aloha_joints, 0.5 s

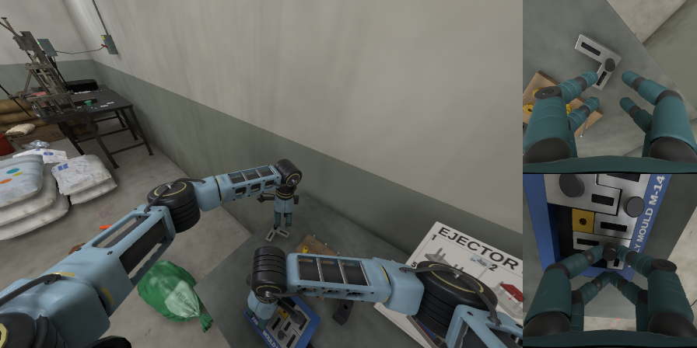R joints 62 10 -93 112 -117 91 121, 276 53 54, -2 3 -100, -94 33 3, 8, tips 19 -12 130, 19 12 130, -19 4 130, -19 -5 130. L joints 74 14 -83 65 -106 87 65, 550 56 82, 0 1 -100, 97 24 0, 27, tips 19 21 131, 19 -22 131, -19 -21 131, -19 21 131. Torso joints 761. Base. Camera 138 23 623, 76 20 -62, 26 -97 0
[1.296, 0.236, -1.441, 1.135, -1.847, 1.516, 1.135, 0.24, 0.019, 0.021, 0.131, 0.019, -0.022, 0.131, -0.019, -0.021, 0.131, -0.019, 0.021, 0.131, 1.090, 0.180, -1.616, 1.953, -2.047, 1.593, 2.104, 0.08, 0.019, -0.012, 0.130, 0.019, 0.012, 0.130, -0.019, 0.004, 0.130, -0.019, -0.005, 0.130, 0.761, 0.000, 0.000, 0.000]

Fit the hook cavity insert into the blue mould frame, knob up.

[1.275, 0.230, -1.452, 1.113, -1.858, 1.488, 1.124, 0.24, 0.019, 0.022, 0.131, 0.019, -0.022, 0.131, -0.019, -0.021, 0.131, -0.019, 0.021, 0.130, 1.090, 0.178, -1.617, 1.950, -2.047, 1.592, 2.103, 0.02, 0.019, -0.013, 0.130, 0.019, 0.013, 0.130, -0.019, 0.005, 0.130, -0.019, -0.006, 0.130, 0.761, 0.000, 0.000, 0.000]
